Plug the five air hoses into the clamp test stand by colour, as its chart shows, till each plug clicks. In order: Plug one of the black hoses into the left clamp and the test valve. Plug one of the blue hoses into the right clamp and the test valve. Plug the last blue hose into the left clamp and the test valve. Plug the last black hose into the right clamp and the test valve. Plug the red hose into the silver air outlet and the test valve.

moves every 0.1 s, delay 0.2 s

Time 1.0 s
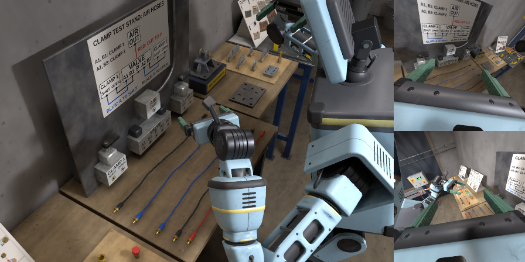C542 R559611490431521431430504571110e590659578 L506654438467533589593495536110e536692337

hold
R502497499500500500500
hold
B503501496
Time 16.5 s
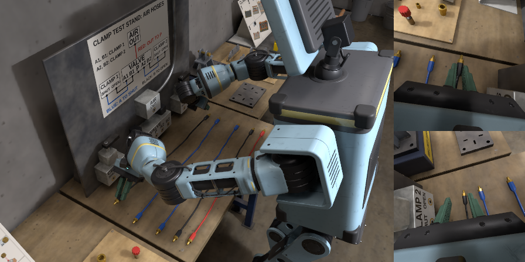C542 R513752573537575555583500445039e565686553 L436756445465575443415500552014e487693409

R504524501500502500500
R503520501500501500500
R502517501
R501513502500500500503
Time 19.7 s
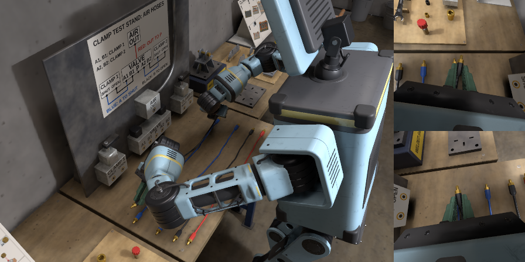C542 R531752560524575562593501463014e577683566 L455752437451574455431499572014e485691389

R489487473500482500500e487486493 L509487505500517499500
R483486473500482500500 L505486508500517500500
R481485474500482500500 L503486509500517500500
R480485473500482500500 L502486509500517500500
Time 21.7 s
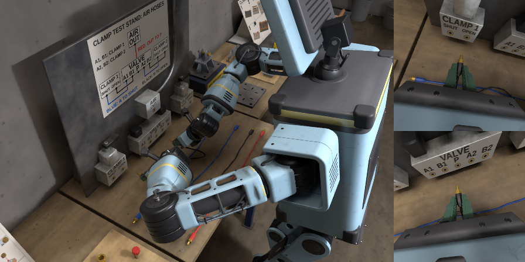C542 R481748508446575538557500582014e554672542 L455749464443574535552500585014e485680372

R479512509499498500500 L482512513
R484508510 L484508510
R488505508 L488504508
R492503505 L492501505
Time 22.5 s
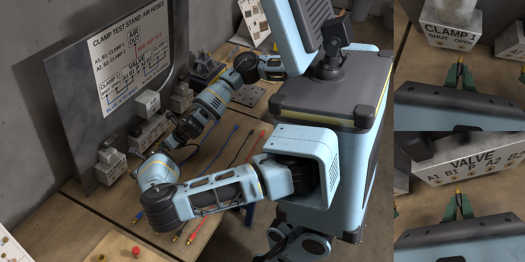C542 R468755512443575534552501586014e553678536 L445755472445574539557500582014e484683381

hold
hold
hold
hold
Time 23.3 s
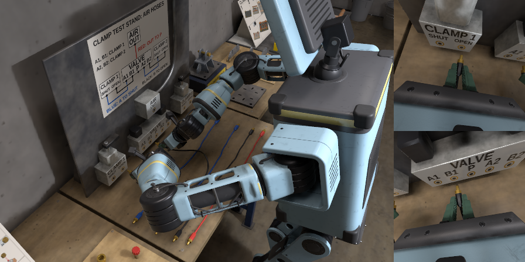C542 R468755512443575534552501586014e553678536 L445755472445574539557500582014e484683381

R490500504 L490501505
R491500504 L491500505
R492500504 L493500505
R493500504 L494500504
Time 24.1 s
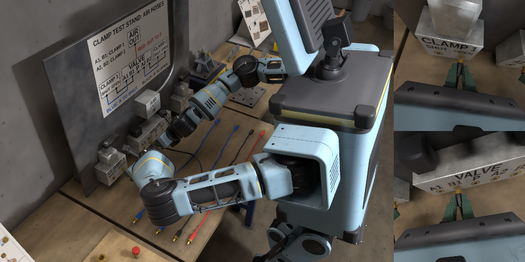C542 R462755515443575534552500586014e552680533 L439756475445574538557500582014e483683385

hold
R494500504 L495500504
R490500506 L491500506
R488500507 L489500507
R487500508 L487500508
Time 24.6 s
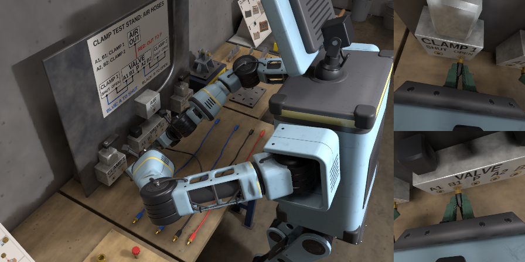C542 R462755515444575534552500586014e552680532 L438756476445575538557500582014e483682386

R488500508 L487500508
R491500505 L491500506
R495500503 L495499503
R499500501 L499499501
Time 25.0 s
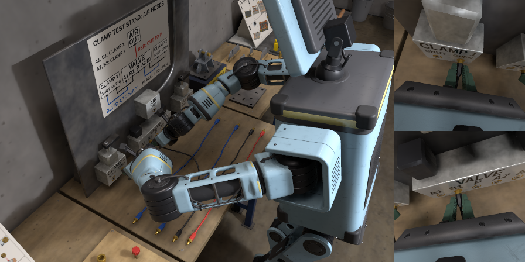C542 R460755516444576534552500585014e551681531 L437756477446575537557500582014e483682388

R502499499 L502499499
R504499498 L504499497
R505499497501500501500 L504499497
hold
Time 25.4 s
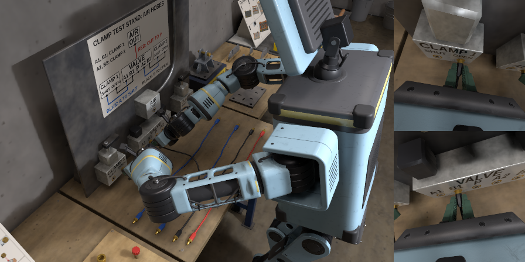C542 R460755516443575534552501586014e552680532 L437756477445575538557500582014e483682387

hold
R504499497500500499516 L504499497500500500516
hold
hold
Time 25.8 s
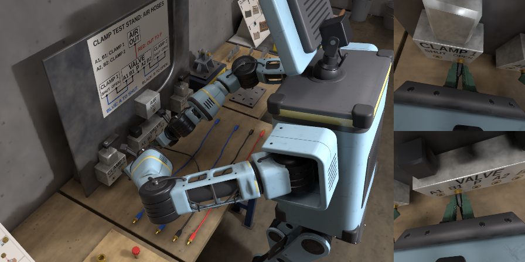C542 R460755516442574534551500586014e552680533 L437756477445574538557500582014e483683386

L501500499
hold
hold
hold
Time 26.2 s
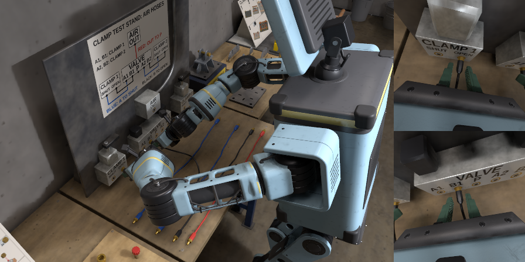C542 R461755515443575534551500586030e552680532 L438756476445574538557500582030e483683386

hold
R502497499500501500500 L501497499500499500500e499495501
R504494499500503500500 L503494497500497500500
R508489499500506500500e499489501 L506488495500494500500
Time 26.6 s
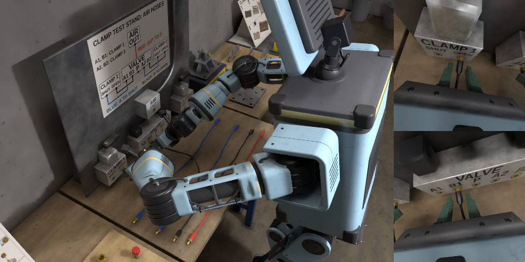C542 R461755515443575534551500586030e552680532 L438756476445574538557500582030e483683386

R513487499500509500500 L509486491499491500500
R518485503500512500500 L509484489500488500500
R521487509500515499504 L508488487500485499504
R523491516500516499500 L505492486499483499500
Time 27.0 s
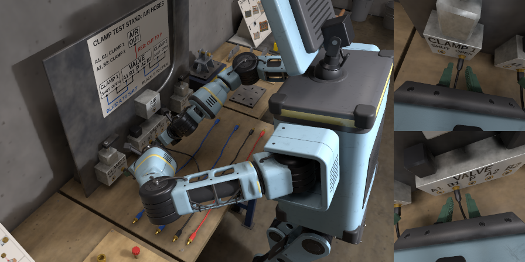C542 R465751515446574539558500581030e551676533 L441751474442574533550500587030e483680384

R524495520500517500497 L503495485499482500497
R526497523500518500500 L503498484499481500500
R526498523500518499500 L503498484499481500500
R526497524500518499500 L504497485500481500500
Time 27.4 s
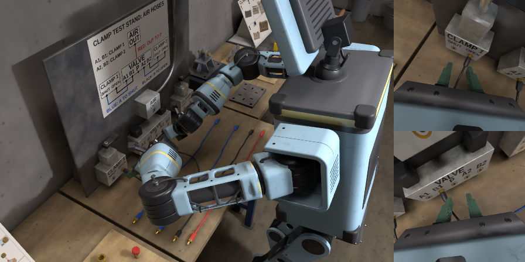C542 R475747521456575550576501565031e553674538 L444747467436575518527500596031e483680384

R526498523500518499500 L504497485500482499500
R527498523500518499500e506497512 L504498484499481499500
R527498523500518499505 L503498484499481500503
R527498523500518500500 L504499484500481500500
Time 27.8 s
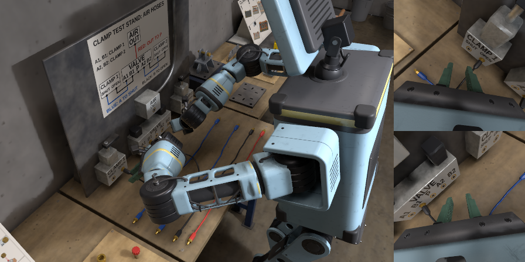C542 R486746531472575559590500543031e556674544 L445746461434575500499499600031e483682386

R527500522500518500500 L504499485500481500500
R527502522500518499500 L505501485499481499500
R526503522500518499500 L505503484499481499500
R526504522500517500500 L505504484500481500500
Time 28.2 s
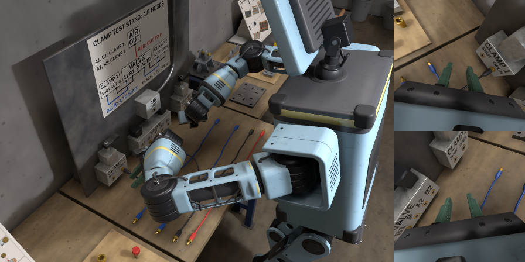C542 R498745541488575565598501517036e560674550 L447746454437575481471499596034e483684389

R527504521500517500500 L505503485500482500500
R527504521500518499500e511502512 L506503485500482499504
R526504521500518499500e511501512 L506504485500481499500
R526504521500518500500 L506504485500481500500
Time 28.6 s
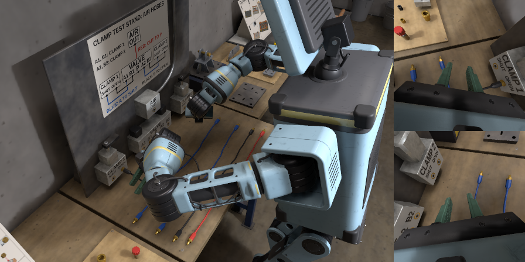C542 R509747550505576565600501491036e565676556 L449747447445576465445500584034e484687391

R527504520500518500500 L506504486499481500500
R523503518500516500500 L505503488499483500500e501501504
R520503516500513499500 L505503489500486499500e499496503
R514502511500509500500 L503502492500490500500e498494501
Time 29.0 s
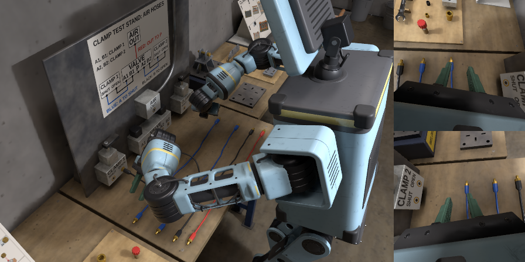C542 R521749559523576561594500465036e570677562 L452749440458576451424500565038e485689392

R509502506500506500500 L502502495500494500503e499496501
R504500503 L501500498500497500500
R501499502500501500500 L500499499500499500496
hold
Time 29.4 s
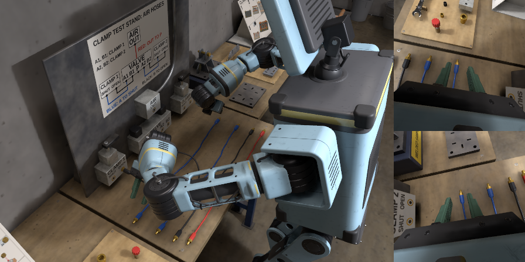C542 R527750564532576557587500451036e574678565 L454750437466576444415500552040e484688393

hold
hold
hold
R500505500500500500503 L499505500
R501511501500500500496 L499511499500500500496
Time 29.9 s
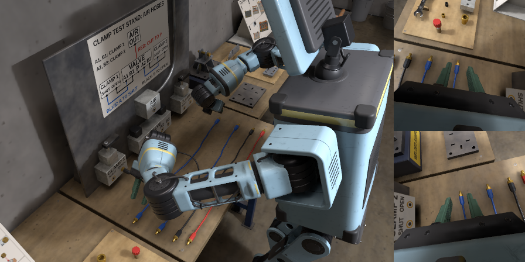C542 R528750565532576556587500450036e574678565 L454750437467576444414500551036e484688393

R501519503500501500500 L499519497
R501525505 L498524497500499500495
R502526504 L499526497
R502524503500500500500 L499524497
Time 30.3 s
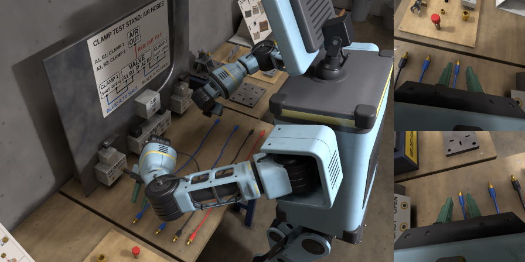C542 R528756566533576556586500449032e574681564 L453756436467576444414500551030e485690394

R501521502 L499521497
R501517501500500500503 L499517498
R501512501 L499512499
R501508501500500500495 L499508500501500500503
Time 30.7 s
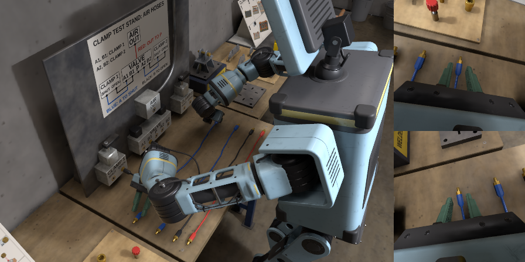C542 R529766567533576556586500449032e574687561 L453766435467576444414501551030e487694395

L500504500
L500501500500500500497
hold
R500501500499500500470 L500500500500500500471
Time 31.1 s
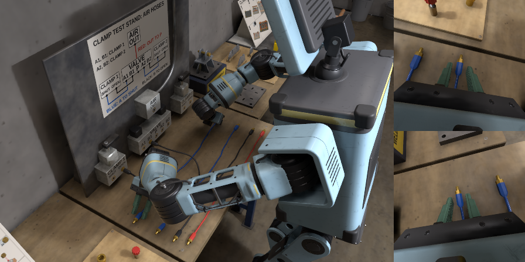C542 R529768568533576556586500449030e574689560 L452768434467576444414500551032e488696396

hold
R500500500
hold
R501498499 L501498500
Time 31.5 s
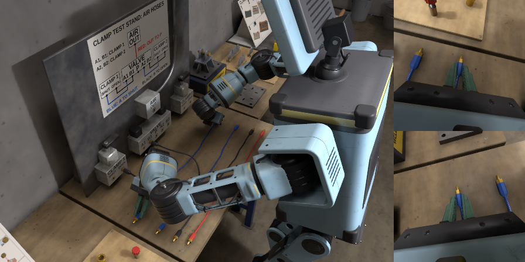C542 R529768568533576555586499449014e574689560 L452768434467576444414500551014e488696396

R502495498 L504495499
R504490496 L506490498
R508485493e503489508 L509485496
R508484493 L510484496
R506488494 L508488497
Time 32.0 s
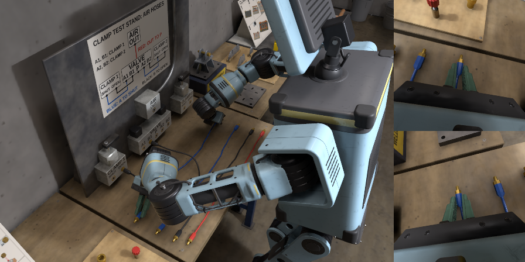C542 R530766567533576555586499449014e574688562 L454766434467576444414500551014e487695394

R504493497 L504493498
R502497499 L502497499
hold
hold
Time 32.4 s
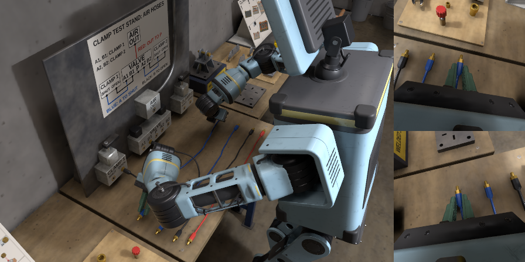C542 R533761564533576555586500449014e576684564 L457761433467576444414500551014e486693391

R504500496501498500500 L504499499500502500500
R510499492500496500500 L511499496500505500500
R519498485500492500500 L520498491500508500500e499496484
R527498478500489500500 L528497487500511500500e500495479
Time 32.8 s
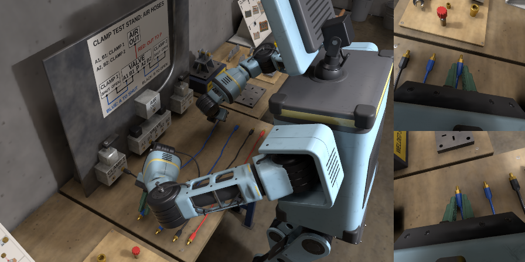C542 R533761563533576556587500450014e576684565 L458761433467576444414500551014e486693390

R534497472500485500500 L535497485500515500500
R536495471500484500500 L539496486500517500500
R531493475500483500500 L537493494500517500500
R521490482500482500500 L531489506500517500500
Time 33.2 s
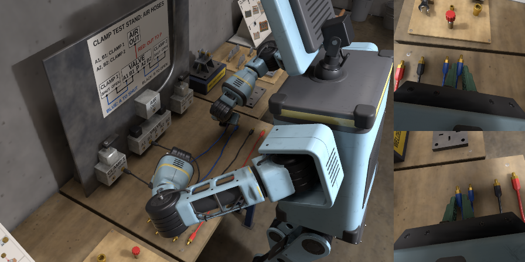C542 R544760555523576561594500465014e581683569 L469760428458576451424500565014e487692382

R507485492499482499500e502485506 L523485521499518499500e496495513
R496481499500482499500 L516481534500519499500e489485529
R489478504500482500500 L512478543500519500500e486473541
R487478506500482500500 L511477546500518500500e487466548
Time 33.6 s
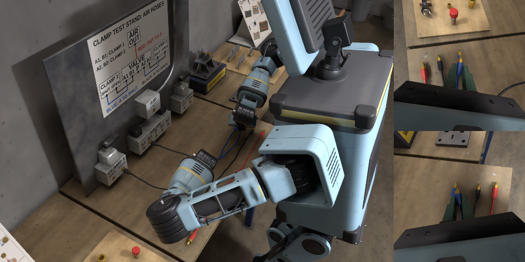C542 R553755547505576565600500491014e584680572 L483755430446576464444500583014e487691380

R486476508500482501500 L511476547500518500500e491461548
R486477507500481500500 L512478547500519499500e497470542
R485479506500482500500 L511479548500518499500e501480535
R484483505500482500500 L511483549501518499500
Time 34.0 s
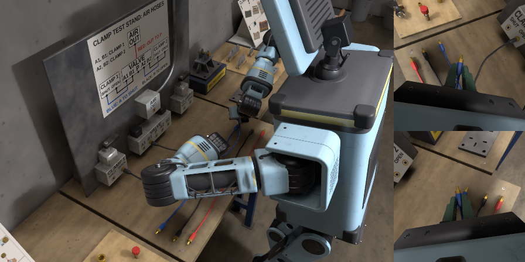C542 R548746549488576564598500519014e587670575 L488746449438576480470500595014e481678400

R483489505499483501500 L512489551501518500500
R483494505499484501500 L513494554501517500500
R482500505500484500500 L513500555501516500500
R481502504500484500500 L514503555501516500500
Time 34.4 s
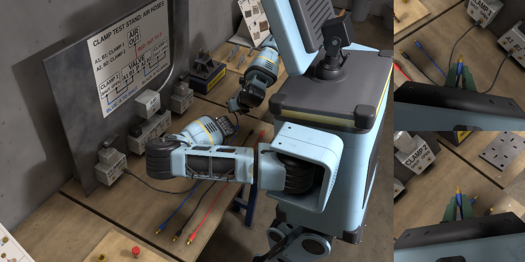C542 R541738551471576558590500544014e592662579 L493738471435576498497500600014e483671415

R481504503500484501500 L514505555501516500500
R481504504500485501500e511501505 L513505554501516500500
R479506507500485500500e512506505 L508507552501516500500
R476510509499485500500 L500511547501515500500
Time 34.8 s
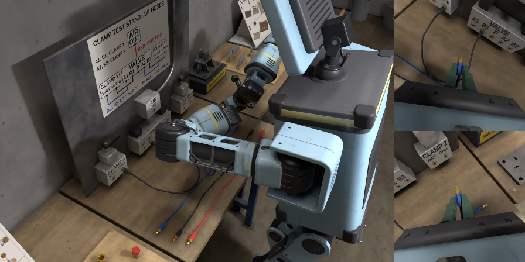C542 R533739553458576550577500564014e596660580 L498739495436576513520500598014e488672430

R471516512499486501500 L488517540501514499500
R467520515500488501500 L478521534501513499500
R466522517500490500500 L472523527501510500500
R468522518500493500500 L469523521501507500500
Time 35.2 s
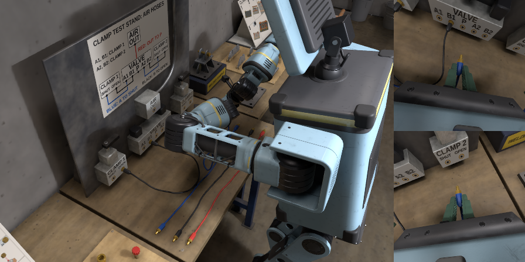C542 R522743557448576539561500579014e599662581 L498743516441576527542500591014e493673439

R473519516 L472520516
R478515513 L476515512
R482509510 L482510509500500500500
R487505508 L486506506
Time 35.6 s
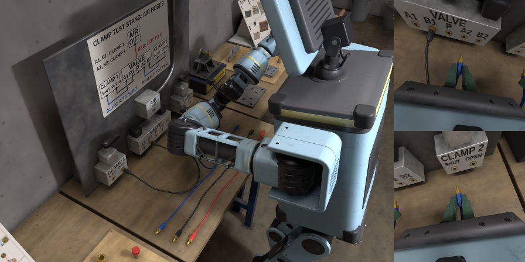C542 R509752565445576534552500585014e593666579 L486752526445576533552500586014e495678440

R492502505 L491503504
R495500503500499500500 L495501503
R498500501
hold
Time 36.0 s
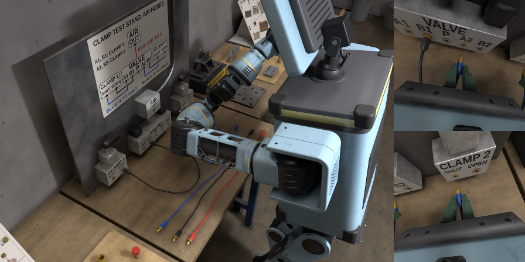C542 R503755568444576534552500585014e589668577 L480755529445576533552500586014e497681442

hold
R498500501 L498500501
R495500503 L495499503
R492500505 L493499505
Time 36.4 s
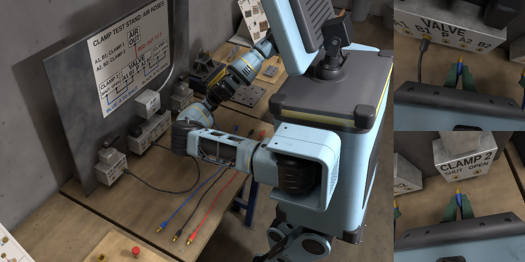C542 R502755569444576533551500586014e589668577 L479755530445576533552500586014e497681442

R491500505 L491499506
R491500505e499505499 L492500506
R492500504e500507499 L492499505
R494500505 L493500504
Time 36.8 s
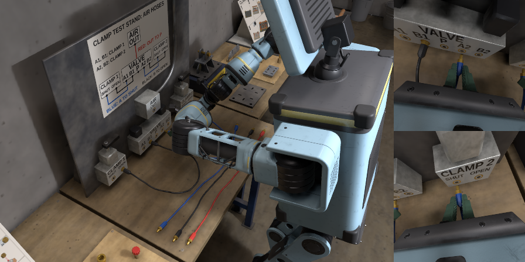C542 R499755571444576533551500586014e587668576 L476755532445576533551500586014e498681443

R493499504 L493499504
R494500503 L494501503
R495500502 L495500504
R495500502
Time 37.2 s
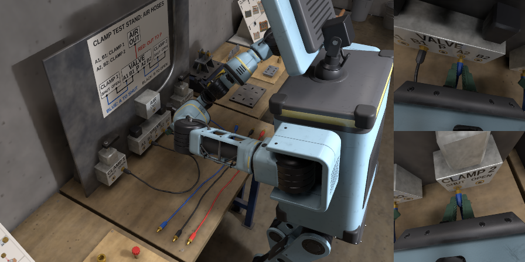C542 R496755572445576534552500586014e587670575 L474755533445577533551500586014e499681445

hold
hold
R494500503 L494500504
R490500505 L490500506
R487500507 L488500508
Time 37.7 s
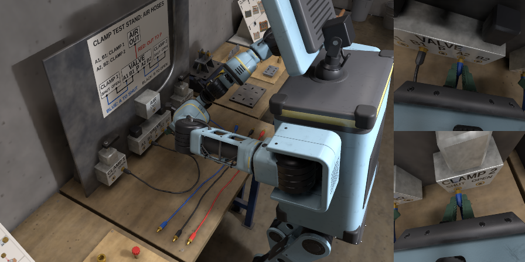C542 R496755573445576534552500586014e586670575 L473755534445577533551500586014e500681445

R485500509 L486500509
R487500507 L487500508
L490500507502501502500
R493499504501500503500 L493500505
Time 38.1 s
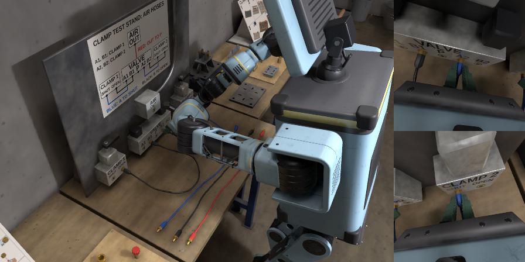C542 R494755574446577533552500586014e584670574 L471755534446578532551500586014e501682446

R497499501 L497500502
R500499499 L500499500
R502499498 L502499499
R502499498 L503499499
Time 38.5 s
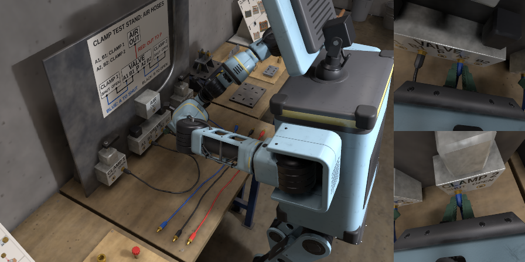C542 R494755574445577533552500586014e585670574 L471755534445577533551500586014e500682446

hold
hold
R502499498500500500516 L503499499500500500516
hold
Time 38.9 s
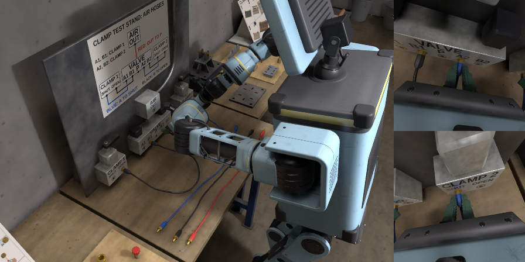C542 R494755574444576534552500586014e586670575 L471755534444576534552500586014e499682445

hold
hold
hold
L499500500
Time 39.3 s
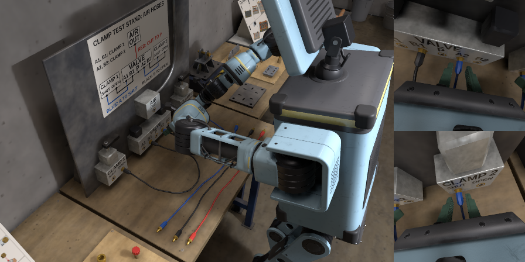C542 R495755573444576534552500586030e586670575 L473755534444576534552500586030e500682445

hold
hold
R500500500
R501499499 L501499500
R503496498500502500500 L502496498500498500500
